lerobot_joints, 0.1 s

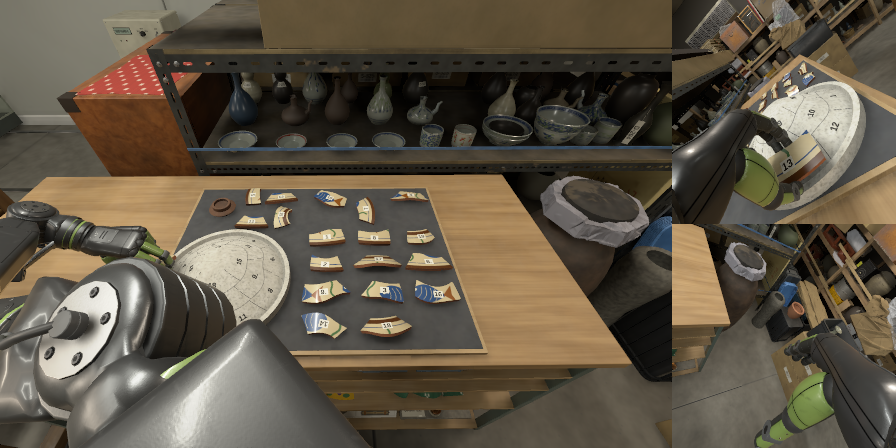R joints 47 93 -5 129 95 -92 39, 331 -353 363, 0 0 -100, 100 0 0, 96, tips 15 -12 123, 21 106 124, 4 106 125, -13 107 122, -28 104 102. L joints 113 137 -114 66 133 -99 -114, 50 589 71, 29 -25 -92, -65 65 -38, 42, tips 15 -16 125, 24 -72 125, 7 -73 125, -10 -43 56, -22 -42 51. Torso joints 421. Base. Head 46 46. Camera 75 58 592, 49 50 -72, 71 -70 0
{"right_j1.pos": 46.6, "right_j2.pos": 93.0, "right_j3.pos": -4.9, "right_j4.pos": 129.0, "right_j5.pos": 95.4, "right_j6.pos": -91.9, "right_j7.pos": 38.8, "right_grip.pos": 100, "right_thumb_x.pos": 15.0, "right_thumb_y.pos": -12.1, "right_thumb_z.pos": 123.1, "right_index_x.pos": 21.1, "right_index_y.pos": 105.7, "right_index_z.pos": 124.2, "right_middle_x.pos": 4.0, "right_middle_y.pos": 106.3, "right_middle_z.pos": 125.3, "right_ring_x.pos": -12.5, "right_ring_y.pos": 106.7, "right_ring_z.pos": 121.6, "right_little_x.pos": -28.1, "right_little_y.pos": 104.4, "right_little_z.pos": 102.2, "left_j1.pos": 112.9, "left_j2.pos": 137.0, "left_j3.pos": -114.1, "left_j4.pos": 65.7, "left_j5.pos": 132.8, "left_j6.pos": -99.3, "left_j7.pos": -113.8, "left_grip.pos": 44, "left_thumb_x.pos": 14.6, "left_thumb_y.pos": -15.8, "left_thumb_z.pos": 124.5, "left_index_x.pos": 24.0, "left_index_y.pos": -72.4, "left_index_z.pos": 125.2, "left_middle_x.pos": 6.8, "left_middle_y.pos": -73.2, "left_middle_z.pos": 125.3, "left_ring_x.pos": -10.0, "left_ring_y.pos": -43.3, "left_ring_z.pos": 55.5, "left_little_x.pos": -22.0, "left_little_y.pos": -41.5, "left_little_z.pos": 50.7, "t1.pos": 421.4, "forward.pos": 0.0, "left.pos": 0.0, "turn_left.pos": 0.0, "pan.pos": 45.5, "tilt.pos": 45.8}

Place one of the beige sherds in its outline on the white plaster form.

{"right_j1.pos": 46.7, "right_j2.pos": 93.0, "right_j3.pos": -4.9, "right_j4.pos": 129.0, "right_j5.pos": 95.4, "right_j6.pos": -91.8, "right_j7.pos": 38.8, "right_grip.pos": 100, "right_thumb_x.pos": 14.9, "right_thumb_y.pos": -12.0, "right_thumb_z.pos": 123.1, "right_index_x.pos": 21.1, "right_index_y.pos": 105.6, "right_index_z.pos": 124.2, "right_middle_x.pos": 3.9, "right_middle_y.pos": 106.3, "right_middle_z.pos": 125.3, "right_ring_x.pos": -12.6, "right_ring_y.pos": 106.7, "right_ring_z.pos": 121.6, "right_little_x.pos": -28.2, "right_little_y.pos": 104.3, "right_little_z.pos": 102.2, "left_j1.pos": 113.1, "left_j2.pos": 137.5, "left_j3.pos": -114.7, "left_j4.pos": 67.7, "left_j5.pos": 132.1, "left_j6.pos": -97.3, "left_j7.pos": -112.6, "left_grip.pos": 28, "left_thumb_x.pos": 15.2, "left_thumb_y.pos": -28.1, "left_thumb_z.pos": 123.1, "left_index_x.pos": 22.8, "left_index_y.pos": -66.6, "left_index_z.pos": 124.1, "left_middle_x.pos": 6.3, "left_middle_y.pos": -67.3, "left_middle_z.pos": 123.1, "left_ring_x.pos": -10.1, "left_ring_y.pos": -43.5, "left_ring_z.pos": 55.4, "left_little_x.pos": -21.5, "left_little_y.pos": -41.6, "left_little_z.pos": 51.0, "t1.pos": 421.5, "forward.pos": 0.1, "left.pos": -0.1, "turn_left.pos": 0.0, "pan.pos": 45.4, "tilt.pos": 45.8}
